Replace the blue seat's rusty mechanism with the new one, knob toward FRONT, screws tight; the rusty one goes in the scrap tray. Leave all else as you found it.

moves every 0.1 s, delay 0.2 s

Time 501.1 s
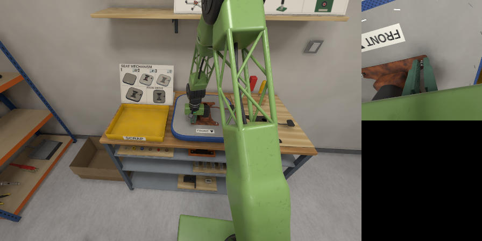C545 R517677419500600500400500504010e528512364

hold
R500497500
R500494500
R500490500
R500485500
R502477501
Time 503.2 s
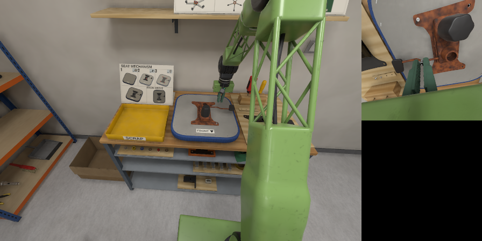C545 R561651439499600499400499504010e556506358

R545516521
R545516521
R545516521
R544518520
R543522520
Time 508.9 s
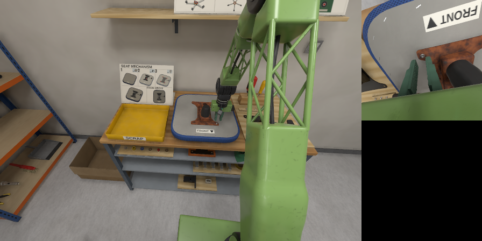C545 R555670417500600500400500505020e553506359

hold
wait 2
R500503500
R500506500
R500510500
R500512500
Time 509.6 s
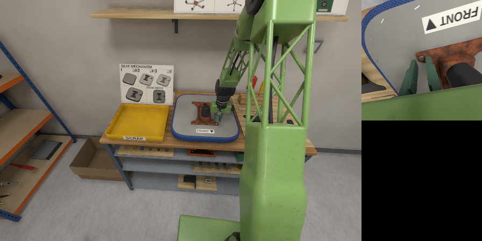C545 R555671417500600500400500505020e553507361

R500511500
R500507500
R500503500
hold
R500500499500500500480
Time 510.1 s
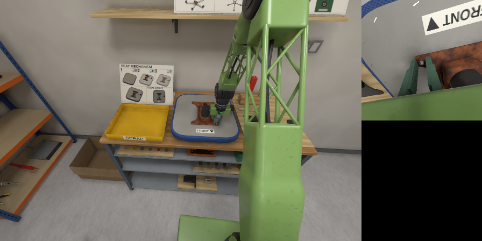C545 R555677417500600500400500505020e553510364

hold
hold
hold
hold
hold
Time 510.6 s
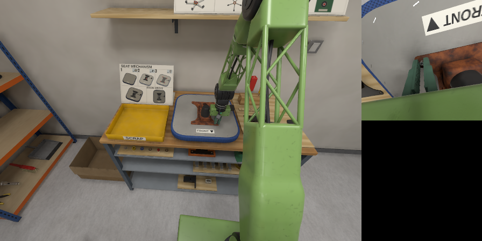C545 R555677417500600500400500505010e553510364

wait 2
R500498500
R500495500
R500490500
R502485502
R507482506
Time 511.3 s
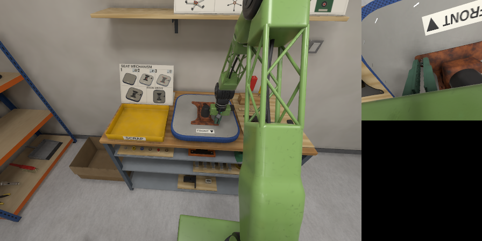C545 R555675416500600500400500505010e553510364

R515482513
R526484523
R535487530
R539490533
R540491535
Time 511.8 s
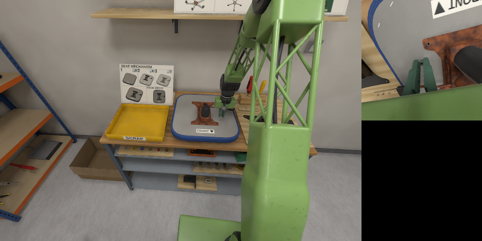C545 R561667422500600500400500505010e557507360

R540493535
R541496535
R540498535
R540501535
R539508534
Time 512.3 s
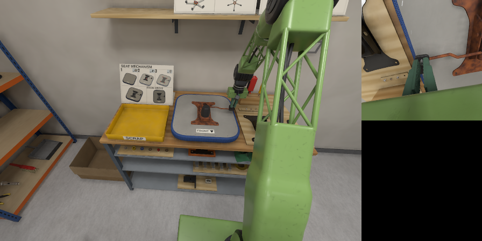C545 R585662443499600499400499505010e570513366

R537517533
R534527529
R531533526
R528533524
R522529520
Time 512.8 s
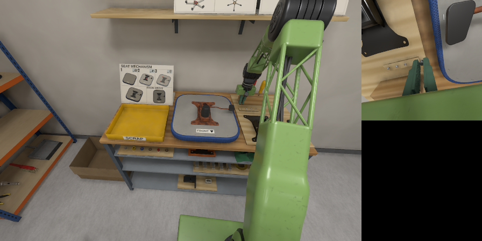C545 R605671461499600499400499505010e582527378

R513522512
R506515505
R502507501
R500502500
hold
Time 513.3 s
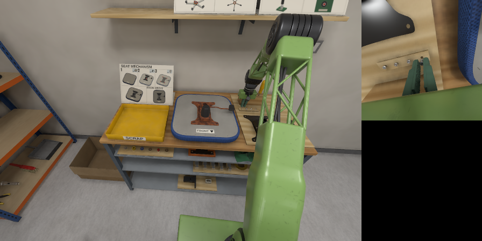C545 R613683468500600500400500505010e589541387

hold
R500500500
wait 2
R500503500
R500506501
R500507501
R499506500
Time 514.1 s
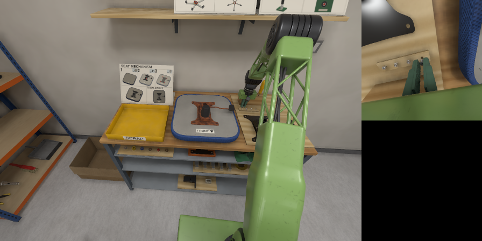C545 R613684468500600500400500505010e590541387

R499505500
R500505500
R501504500
R500504500
R500504500
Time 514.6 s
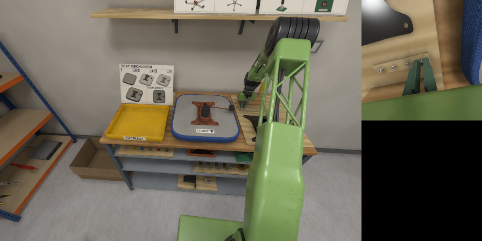C545 R613687468500600500400500505010e590543389

R500503500
hold
hold
hold
R500500500500499500510
hold
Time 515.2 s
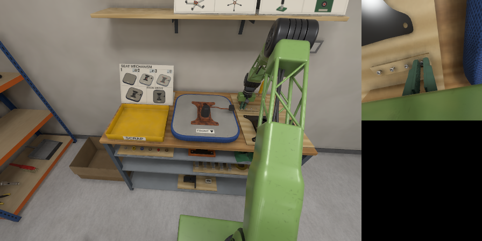C545 R613688468500600500400500505010e590544389

hold
hold
R500497500
R500491500
R499480499
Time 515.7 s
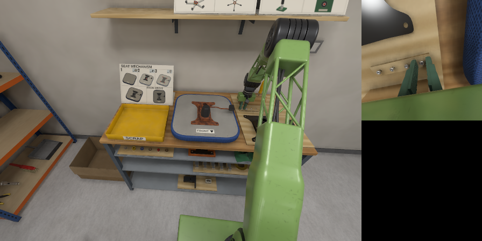C545 R613688468500600500400500504020e590544389

R497470499
R491461496500501500540
R482456493500501500540
R475454490500500500540
R473454490500500500540
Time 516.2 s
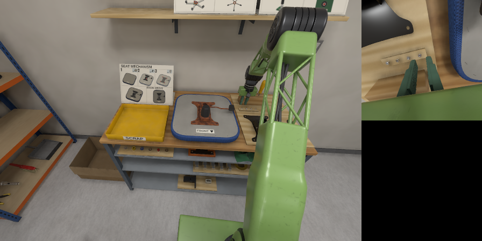C545 R610674467500600500400500505027e587536384

R470458489500500500540
R466462487500500500537
R460469485
R455478482
R452487481499501500500
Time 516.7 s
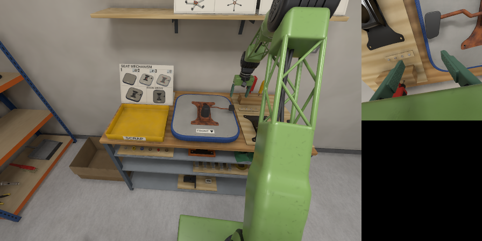C545 R594651460500600501400500505097e576519371

R451494481
R450498481
R449500480
R449499480
R450500481
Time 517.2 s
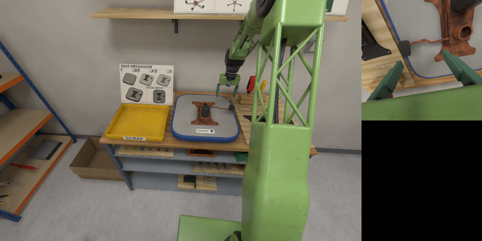C545 R570646451501600500400501506098e561509362

R453500482
R457500483
R466500486
R478500491
R488500495
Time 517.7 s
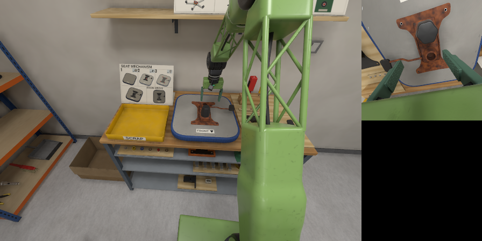C545 R542646440501600500400501506098e546504356

hold
hold
hold
hold
hold
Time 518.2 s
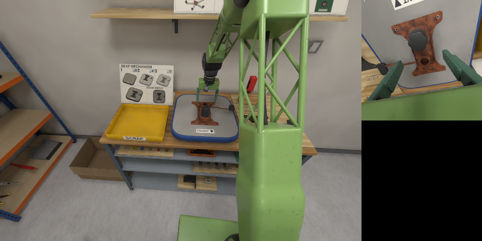C545 R537646438500600500400500506098e543503354

R500504500500500500494
R500511500
R500521500
R500529500
R500536500
R500539500
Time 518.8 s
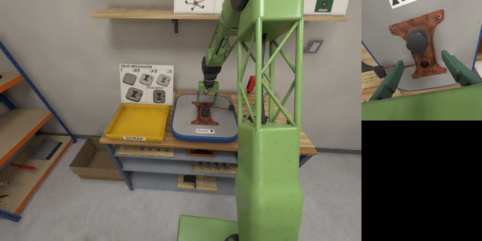C545 R537652438500600500400500506092e543505357

R500535500
R500528501
R500519500
R500512500
hold
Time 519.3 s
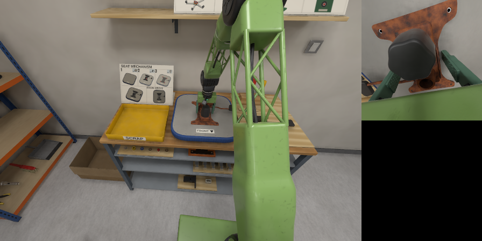C545 R537670438500600500400500506092e542514368

hold
R500500500500500500460
R500500500500500500460
R500500500500500500460
R500500499500500500460
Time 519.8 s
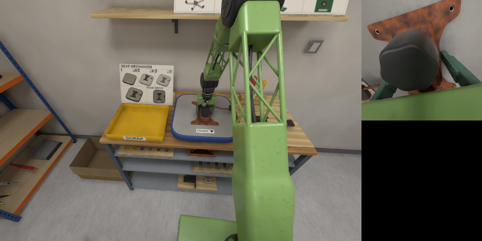C545 R537672438500600500400500506085e542516370

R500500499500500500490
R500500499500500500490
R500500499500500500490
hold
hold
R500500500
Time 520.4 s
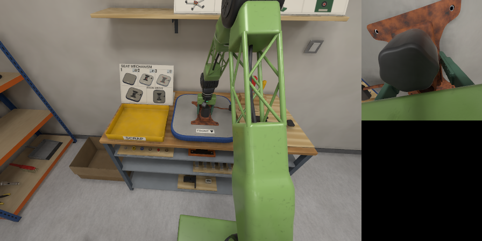C545 R537672438500600500400500506077e542515370

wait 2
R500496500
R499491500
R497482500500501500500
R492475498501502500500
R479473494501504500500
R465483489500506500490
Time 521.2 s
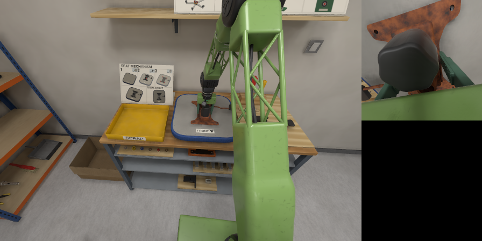C545 R537670438500600500400500507077e542514368

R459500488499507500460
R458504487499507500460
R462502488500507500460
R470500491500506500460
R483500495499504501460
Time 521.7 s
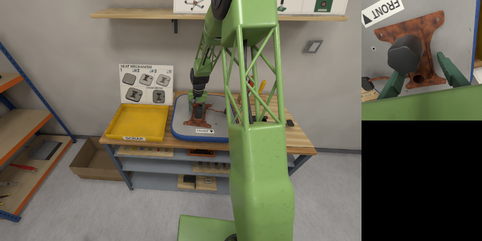C545 R520663433500600500401500517065e532510362

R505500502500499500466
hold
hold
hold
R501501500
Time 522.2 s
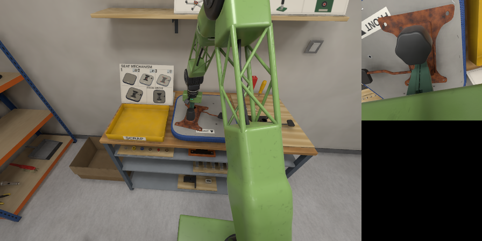C545 R515663431501600500402501520000e528509361

R501500500500500500540
R501500500500500500540
R501500500500500500540
R502501500500500500540
R501501501500500500540
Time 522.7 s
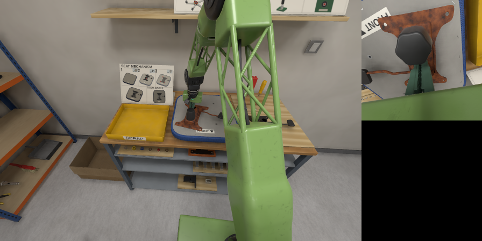C545 R515663431501600500402500520008e529509361

R500500500500500500540
R500500500500500500540
R500500500500500500526
hold
hold
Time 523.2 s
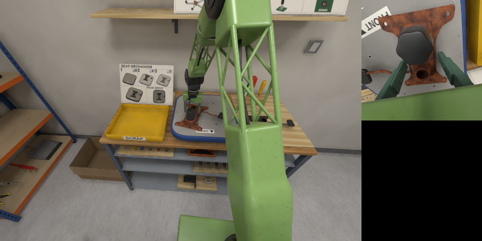C545 R515663431500600500402500520083e529509361

hold
R500502499500502500500
R500504498500504500500
R501506497500506500500
R502510497500507500500
R502515498500505501500
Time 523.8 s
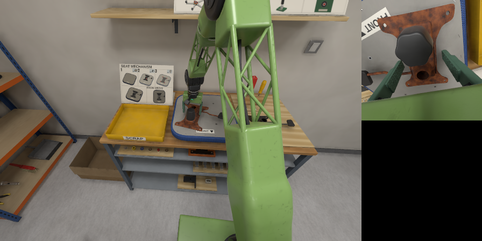C545 R515664431500600500403500522095e529509361

R501518499500503501500
R500515499
R499509500
R500503500
hold
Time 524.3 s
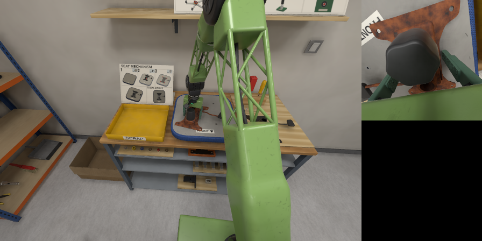C545 R516671430500600500405500530095e528513365

R500500500500500500460
R500500500500500500460
R500500500500500500460
R500500500500500500460
R500500500500500500490
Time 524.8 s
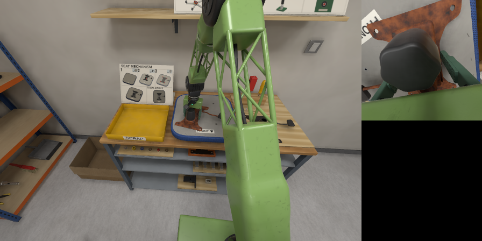C545 R516672430500600500405500530081e528513366

R500500500500500500490
R500500500500500500490
hold
hold
hold
R500500500
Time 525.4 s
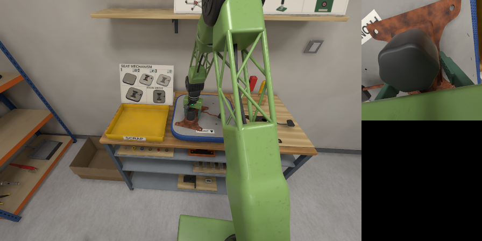C545 R516672430500600500405500530077e528513366

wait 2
R500497500
R500492500
R499483500
R497475500500499500500
R492477500500497499500
R487480500500495500500
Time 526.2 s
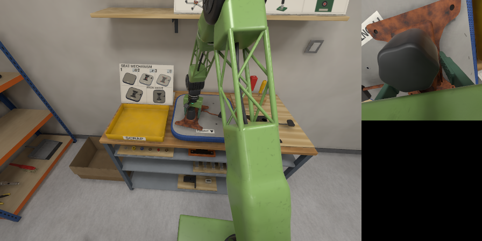C545 R516669430499600500405499530077e529512364

R488486501500495500500
R493490500
R497495500500499500500
hold
hold
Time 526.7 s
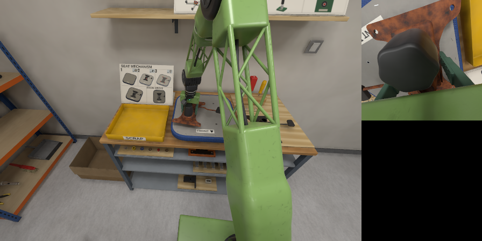C545 R511663430500600500403500524077e526509360

hold
R500495499500500499500
R500495499 B500506502
B499517507
B498530512
B499541517
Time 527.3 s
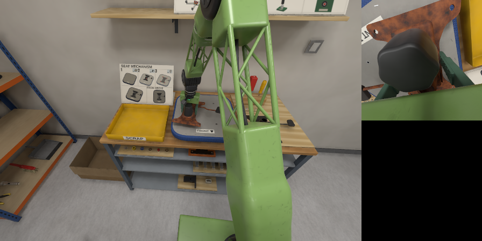C545 R511663430500600500403500524077e526509360

B500549520
B499555522
B500559523
B502560524
B503558524
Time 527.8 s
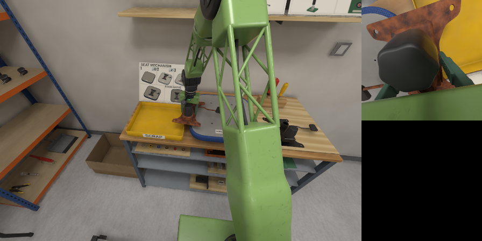C545 R511663430500600500403500524077e526509360

B503554522
B504548519
B504539516
B503528512
B502516507
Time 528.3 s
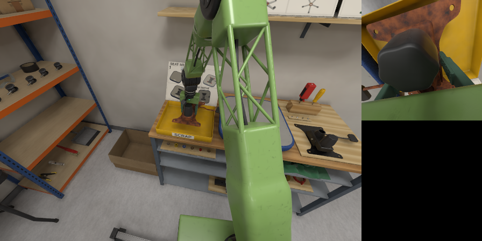C545 R511663430500600500403500524077e526509360

hold
hold
hold
hold
hold
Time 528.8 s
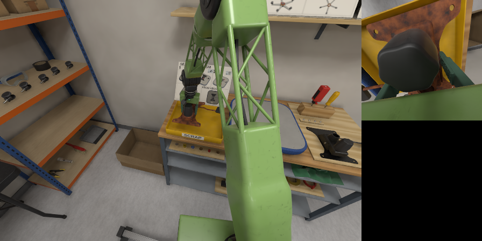C545 R511663430500600500403500524077e526509360

hold
R499498500
R498502500
R497508500
R496514500
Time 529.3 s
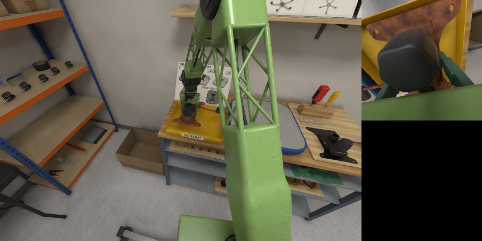C545 R510664430500600500403500524077e526509360

R497522500
R499526500
R500524500
R500520499
R500514499
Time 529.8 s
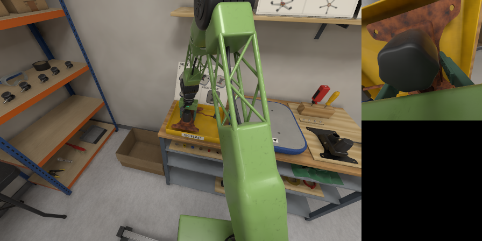C545 R509677430500600500403500524077e523516367

R500509499
R500504499
R500501500
R500498500
hold
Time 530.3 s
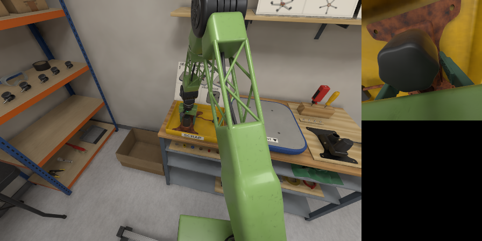C545 R509686430500600500403500524077e522522373

hold
R500498500
R500499500
hold
hold
R500497500
R499500500500500500519
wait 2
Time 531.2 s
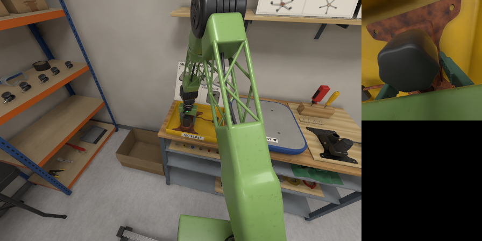C545 R509686430500600500403500524077e522523374

hold
R500499499
R500493499
R500485500
R500472500
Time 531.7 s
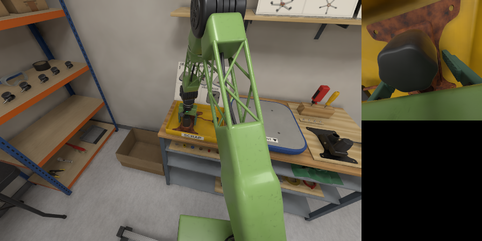C545 R509686430500600500403500524096e522522374

R500461500
R500454500
R503456501500500500503
R516472500500499500503
R530490499499497500500
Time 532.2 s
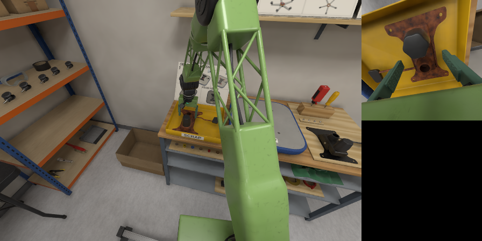C545 R509667430500600501403500524096e524513364

R542499500499496500500
R549498499500496500500
R552497499500496500500
R552498499500496500500
R552498499500496499500
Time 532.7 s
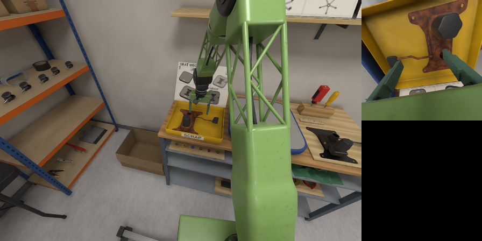C545 R529662430500600500402500518099e535507360

R552497499500495499500
R552498500500495500500
R552497499500496500500
R552497499500496499500
R551498499500496499500
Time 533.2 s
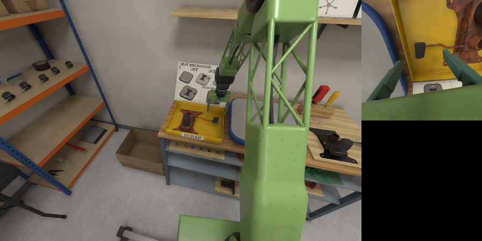C545 R557661430500600500400499509099e553506359

R552498499500496500500
R552498499500495500500
R552497500500495499500
R552498500500496499500
R552498499500496500500
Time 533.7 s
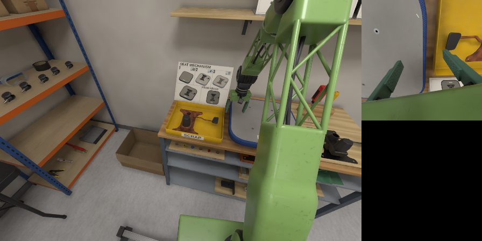C545 R586659429500600500400500501099e570506358

R552498499500496500500
R552498499500495499500
R551498499500495499500
R546498499500496500500
R539498500500497500500
